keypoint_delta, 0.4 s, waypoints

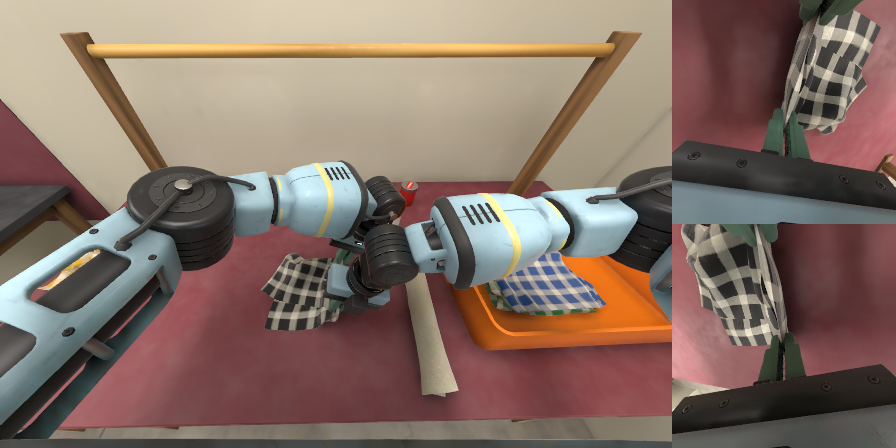R 0 459 215, -38 92 6, 92 38 -3, 5. L 8 461 327, -38 93 -4, -93 -38 4, 5. Base. Head 0 45. Camera 1314, 0 70 71, 100 0 0

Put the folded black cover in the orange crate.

R523526498502501499493498500 L523525499505503501496499502 B500500500
